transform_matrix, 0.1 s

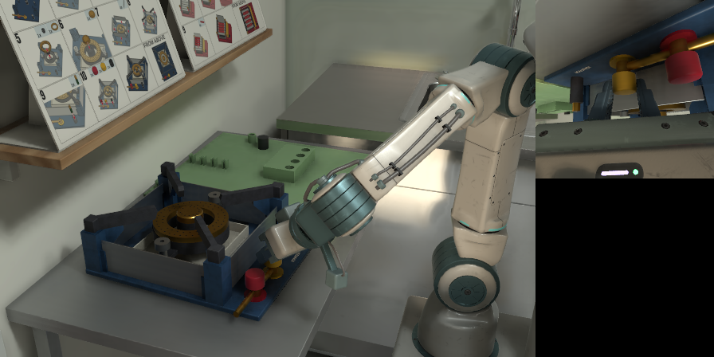R 362 216 55, 60 -39 -70, 55 84 0, 29. Base. Camera 58 1060 623, 31 -85 -43, -94 -34 -1
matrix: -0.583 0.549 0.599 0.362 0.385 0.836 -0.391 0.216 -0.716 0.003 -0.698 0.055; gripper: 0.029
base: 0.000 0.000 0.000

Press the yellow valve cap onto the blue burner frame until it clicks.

matrix: -0.582 0.549 0.599 0.363 0.385 0.836 -0.391 0.217 -0.716 0.003 -0.698 0.057; gripper: 0.043
